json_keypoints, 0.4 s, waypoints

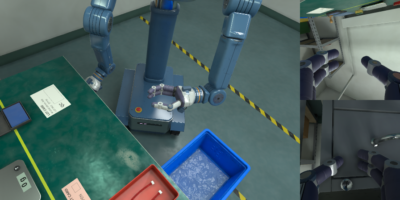R 435 -399 588, 68 -52 -51, 60 80 -1, 25, tips 0 -21 145, 12 21 147, -12 21 147. L 619 -27 902, 27 -96 3, 94 27 20, 40, tips 0 29 146, 12 -28 147, -12 -28 147. Camera 1067 -60 1461, -62 3 -78, -7 99 9
{"right": {"points": [353.1, -336.7, 649.2, 421.9, -417.0, 588.3, 448.7, -381.2, 587.6], "thumb": [0.0, -20.8, 145.2], "index": [11.5, 21.0, 146.7], "middle": [-11.5, 21.1, 146.8]}, "left": {"points": [586.1, 88.7, 898.2, 646.9, -18.6, 907.8, 590.6, -34.8, 895.8], "thumb": [0.0, 29.0, 145.6], "index": [11.5, -27.7, 146.8], "middle": [-11.5, -28.0, 146.8]}}

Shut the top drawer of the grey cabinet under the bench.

{"right": {"points": [334.1, -294.3, 654.4, 398.1, -390.2, 601.2, 436.1, -318.7, 582.7], "thumb": [0.0, -41.8, 145.5], "index": [11.5, 38.0, 146.7], "middle": [-11.5, 38.1, 146.8]}, "left": {"points": [586.9, 88.3, 897.7, 647.9, -18.9, 907.3, 591.1, -35.3, 895.2], "thumb": [0.0, 29.1, 145.5], "index": [11.5, -27.6, 147.1], "middle": [-11.5, -28.1, 146.8]}}
